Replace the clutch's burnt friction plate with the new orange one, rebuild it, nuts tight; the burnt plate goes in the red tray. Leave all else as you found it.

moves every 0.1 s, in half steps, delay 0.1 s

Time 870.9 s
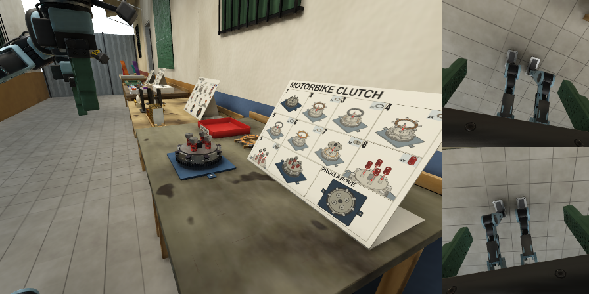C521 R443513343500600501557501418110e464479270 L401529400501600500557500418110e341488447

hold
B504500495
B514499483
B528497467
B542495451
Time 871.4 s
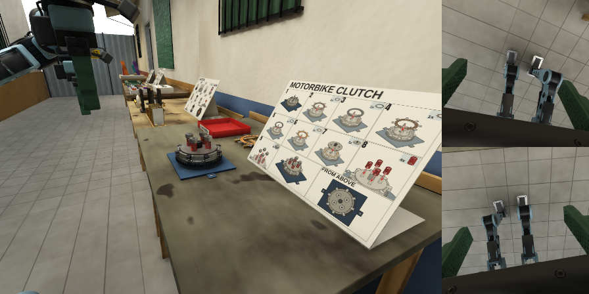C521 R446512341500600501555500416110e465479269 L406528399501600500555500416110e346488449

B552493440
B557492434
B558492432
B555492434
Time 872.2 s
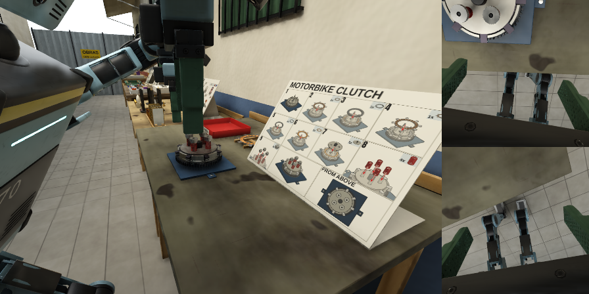C521 R492513318500600501523501403110e484479244 L473529386500600500523500403110e432488453

hold
hold
hold
hold
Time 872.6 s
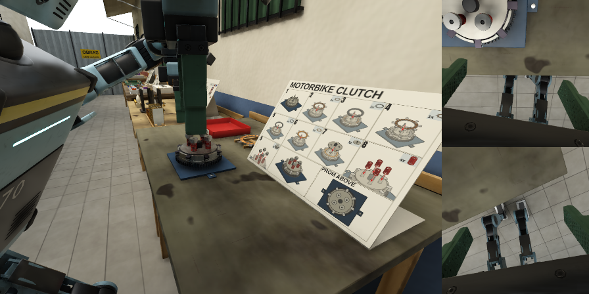C521 R491513317500600501522501402110e484479242 L474528385501600500522500402110e438488452

hold
hold
hold
R510500477500506500500 L506500518500508500460
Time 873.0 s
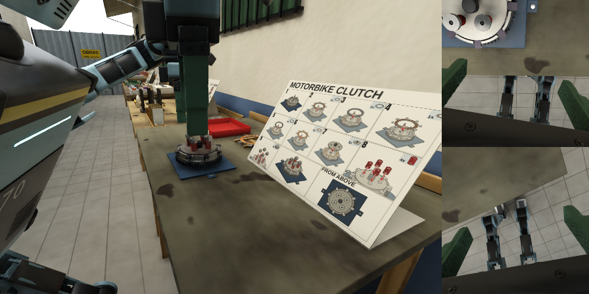C521 R492513317500600501522501402110e484479242 L475529385501600500522500402110e438488452

R521500450500514500500 L516502537500516502460
R527500427500516500500 L524504556500518502460
R528500415500516500500e473520432 L527504570500518500460
R523500409500516500500e467520431 L532506581500518500461
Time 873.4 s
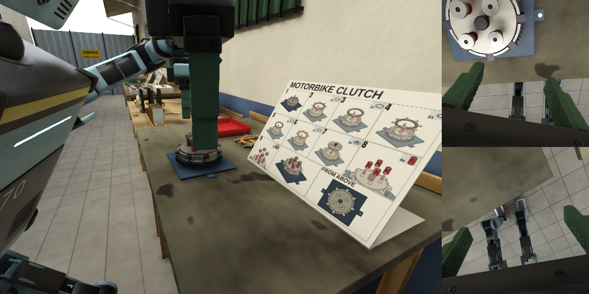C521 R497513305500600501512501401110e482482234 L479529395500600500511500401066e436491456

R519500406500516500500e465526431 L532510583500518500500
R514500402498516500500e465530435 L532512579500520500500
R508500403498516500500e462530438 L527512568502520500500
R501500409500516500500e458528442 L519510550502518500500
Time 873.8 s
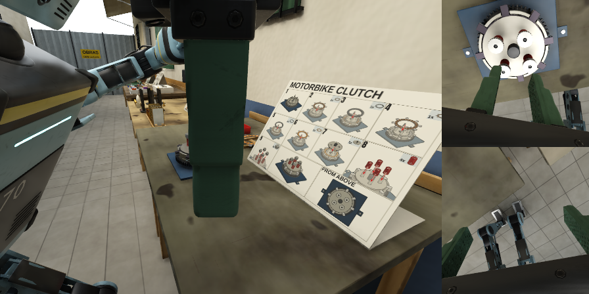C521 R501513284500600501500501400110e475487219 L485531412500600499497499400034e430497461

R498500416500516500500e461528450 L513508533500524500500
R495500434498516500500e468520463 L508504517500556498500
R495500454498514500500 L503502506500592498500
R498500476500508500500 L500500502500610500500e504508500
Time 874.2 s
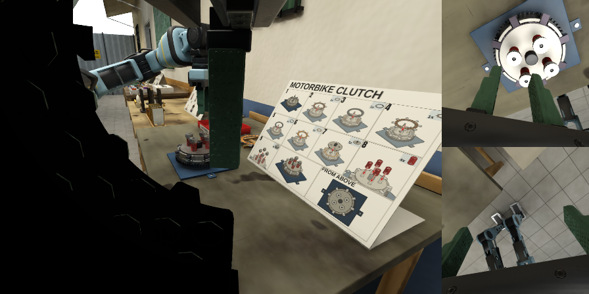C521 R501513268500600501488501401110e467493208 L488532418500600500465500406034e428499463

R499500492500504500500 L500500500500612500500
L500500498500614500500
L500500500500614500500e504508500
L500500500500612500500
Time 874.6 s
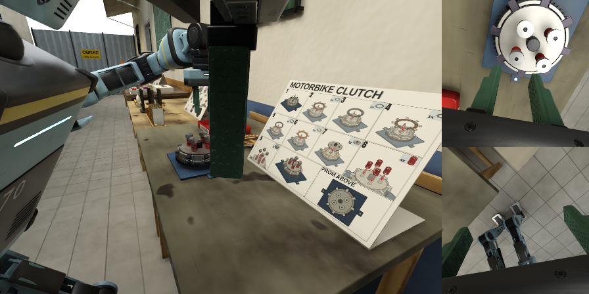C521 R500513266501600501486501401110e465494206 L488532418500600500407500463034e429502463

L500500500500612500500
L500500500500612500500e502504500
L500500500498612500500
L500500500498612500500
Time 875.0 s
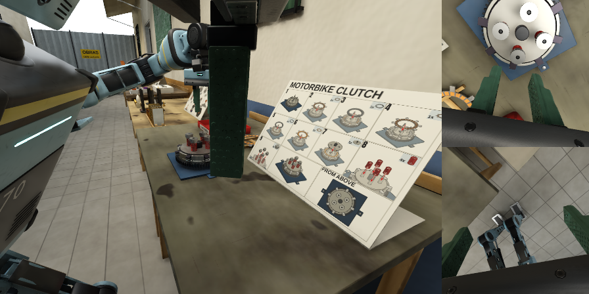C521 R500513266500600501486501401110e465494206 L488532418500600500411500545034e430503463

L500502500500612500500
L500500500500612500500e502504500
L500500500498612500500
L500500500498614500500
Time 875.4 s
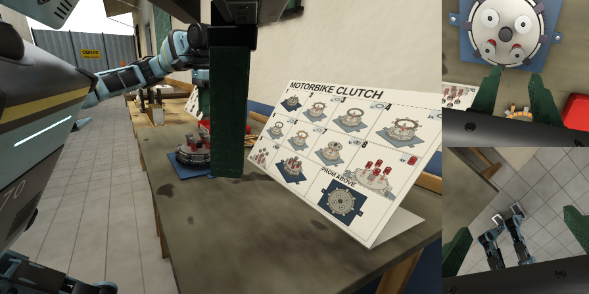C521 R500513266500600501486501401110e465494206 L488532418500600500473500596034e431505463

L500500500500606500500
L502500500500566500500
L500500500500524500500
L500500500
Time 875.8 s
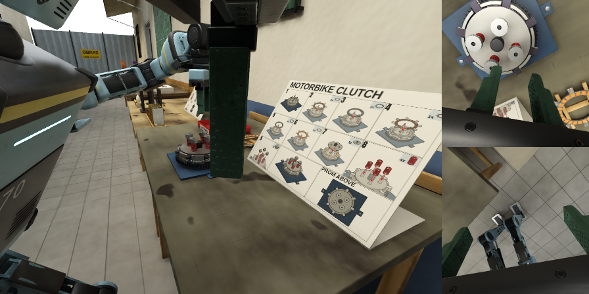C521 R500513266500600501486501401110e465494206 L488533418500600500533500594034e432508463

hold
L500504500e494494503
L496524500e481490510
L490548501e477504514
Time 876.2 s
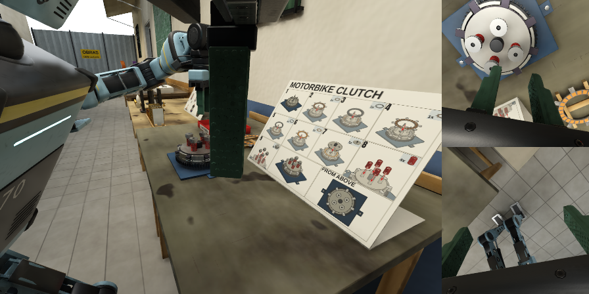C521 R500513266500600501486501401110e465494206 L488533418500600500533500594034e432507463

L492568503e481520514
L498576502
L500564500
L500542498
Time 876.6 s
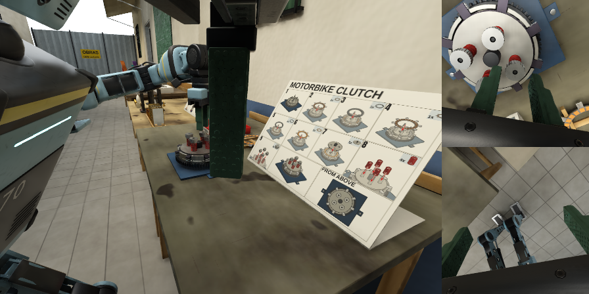C521 R500513266500600501486501401110e465494206 L487548418500600500533500594034e428510465

R500500500 L500522500
hold
hold
L500500500500500500476
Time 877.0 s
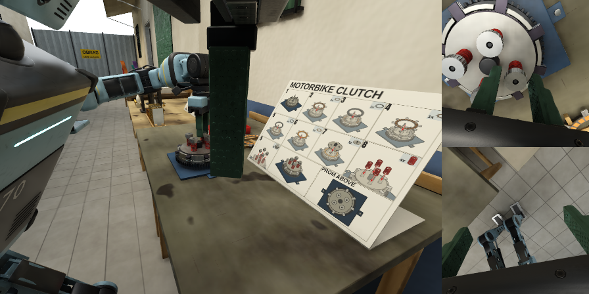C521 R500513266500600501486501401110e465494206 L487552418500600500533500594034e428513466

hold
hold
hold
L500500500500492500500
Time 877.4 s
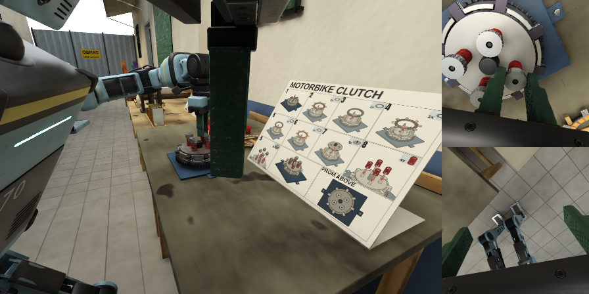C521 R500513266500600501486501401110e465494206 L487552418500600500533500594024e428513466

L500500500500454500500
L500500500500412500500e496496502
L500500500500390500500
L500500500500388500500e496490502
